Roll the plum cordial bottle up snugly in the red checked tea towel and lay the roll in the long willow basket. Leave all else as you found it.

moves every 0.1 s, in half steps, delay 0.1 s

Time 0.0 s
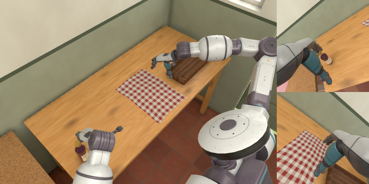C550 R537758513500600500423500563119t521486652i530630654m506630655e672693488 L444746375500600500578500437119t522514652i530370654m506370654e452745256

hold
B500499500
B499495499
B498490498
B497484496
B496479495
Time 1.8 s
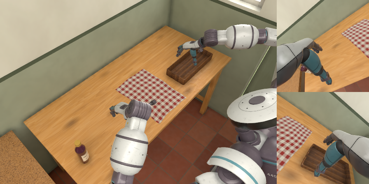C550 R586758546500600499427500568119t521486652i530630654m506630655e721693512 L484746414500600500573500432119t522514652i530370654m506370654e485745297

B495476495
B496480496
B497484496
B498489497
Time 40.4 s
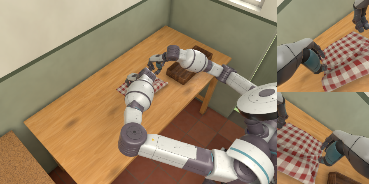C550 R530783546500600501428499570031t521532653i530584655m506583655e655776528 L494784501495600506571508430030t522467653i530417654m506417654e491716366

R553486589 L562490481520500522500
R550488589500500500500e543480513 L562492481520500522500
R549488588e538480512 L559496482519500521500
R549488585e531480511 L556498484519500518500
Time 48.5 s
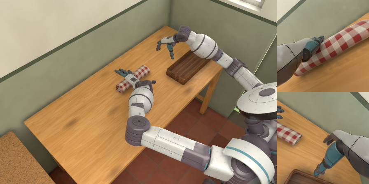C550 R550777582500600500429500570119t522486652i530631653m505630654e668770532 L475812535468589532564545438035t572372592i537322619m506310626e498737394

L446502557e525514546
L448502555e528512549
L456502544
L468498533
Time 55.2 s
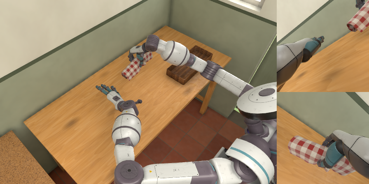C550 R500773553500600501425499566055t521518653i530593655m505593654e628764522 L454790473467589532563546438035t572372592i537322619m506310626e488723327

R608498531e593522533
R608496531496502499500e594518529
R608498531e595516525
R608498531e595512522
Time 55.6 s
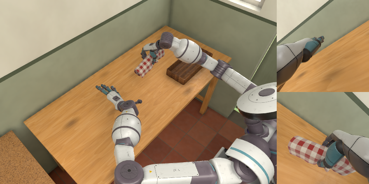C550 R523773560500600501425499567055t521518653i530593655m505593654e648769529 L454790473467589532563546438035t572372592i537322619m506310626e488723327

R607498533e594510517
R607498530e595510513
R607496530e596506509
R608496531499502499500e598500507
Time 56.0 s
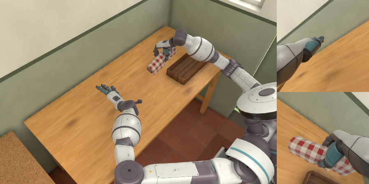C550 R546773567500600501425500567055t521518653i530593655m505593654e669771532 L454790473467589532563546438035t572372592i537322619m506310626e488723327

R608496531
R605498531
R605498531
R607496530497502500500
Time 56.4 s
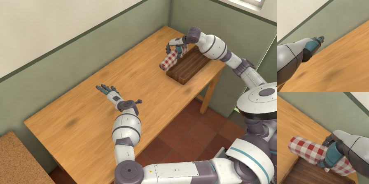C550 R569773574500600501426500567055t521518653i530593655m505593654e690771532 L454790473467589532563546438035t572372592i537322619m506310626e488723327

R607498530
R597512526e594486485
R581526519
R554534510
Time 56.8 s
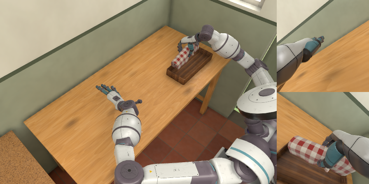C550 R591776580500600500426500568055t521518653i530593655m505593654e711769529 L454790473467589532563546438035t572372592i537322619m506310626e488723327

R528534502
R510522498
hold
hold
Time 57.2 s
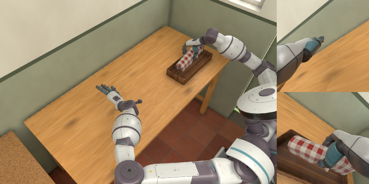C550 R596782581500600500426500568055t521518653i530593655m505593654e716770528 L454790473467589532563546438035t572372592i537322619m506310626e488723327

hold
hold
hold
R501514499
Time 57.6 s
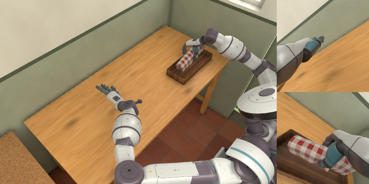C550 R596782581500600500427500568055t521518653i530593655m505593654e716770528 L454790473467589532563546438035t572372592i537322619m506310626e488723327

R501532499
R504544496
R504546493
R501542484
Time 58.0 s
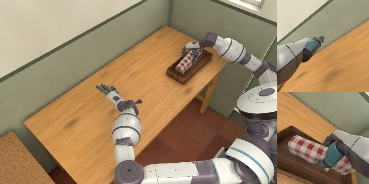C550 R597791580501600500427501568055t521518653i530593655m505593654e719772526 L454790473467589532563546438035t572372592i537322619m506310626e488723327

R500534480
R501526479
R502522477
R504516479
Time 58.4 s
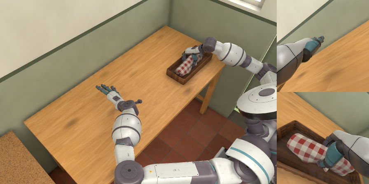C550 R597798576500600500427500568054t521519653i530593655m505594655e722774524 L454790473467589532563546438035t572372592i537322619m506310626e488723327

R504514482
R504508490
hold
hold
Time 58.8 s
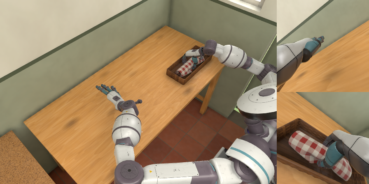C550 R598801574500600500427500568054t521519653i530593654m505594655e724774523 L454790473467589532563546438035t572372592i537322619m506310626e488723327

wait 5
R500500500t502528495i499483497m501491497
R500498500t501514498i499495499m501499498
Rt500497500i500508500m500509499
R500494500t500491500i500513500m500512500
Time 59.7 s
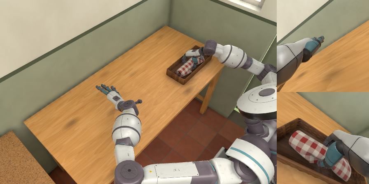C550 R598801574500600499427500568057t521519653i530596655m506597654e723774523 L454790473467589532563546438035t572372592i537322619m506310626e488723327

R500480500t500489500i500512500m500511500
R501466499t500492500i500507500m500505500
R501452499t500498500i500501500
R503440497e496474510
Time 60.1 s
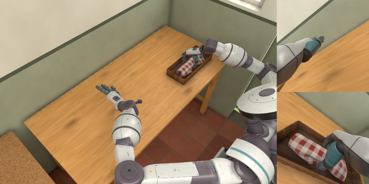C550 R598794574500600500427500568078t521509653i530607655m506607654e722773524 L454790473467589532563546438035t572372592i537322619m506310626e488723327

R510432490e500472508
R518426481e509472505
R529424470
R537424464
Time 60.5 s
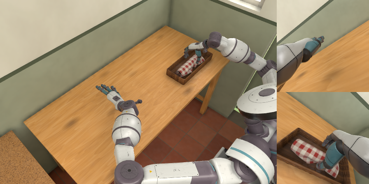C550 R602778570500600500427500568077t521510653i530606655m506607654e724766526 L454790473467589532563546438035t572372592i537322619m506310626e488723327

R539428462
R534436464
R526452472
R518468484
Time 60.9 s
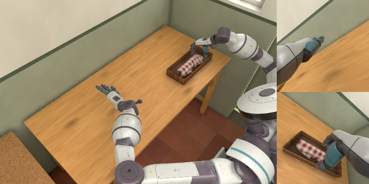C550 R609765562500600500427500568077t521509653i530606655m506607654e730760525 L454790473467589532563546438035t572372592i537322619m506310626e488723327

R508486491
hold
R500500500
hold
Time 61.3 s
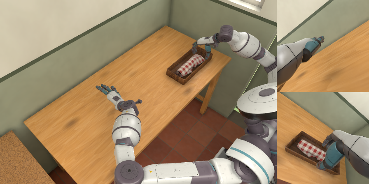C550 R610763561500600500427500568077t521509653i530606655m506607654e731759525 L454790473467589532563546438035t572372592i537322619m506310626e488723327

hold
hold
hold
hold
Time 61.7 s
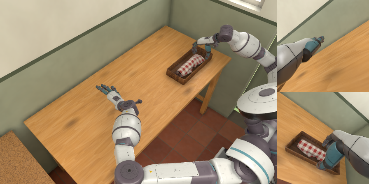C550 R610763561500600500427500568077t521509653i530606655m506607654e731759525 L454790473467589532563546438035t572372592i537322619m506310626e488723327

hold
hold
hold
hold
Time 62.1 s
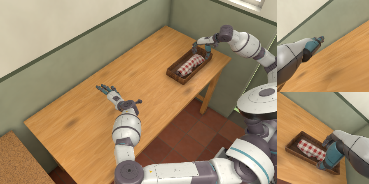C550 R610763561500600500427500568077t521509653i530606655m506607654e731759525 L454790473467589532563546438035t572372592i537322619m506310626e488723327

done
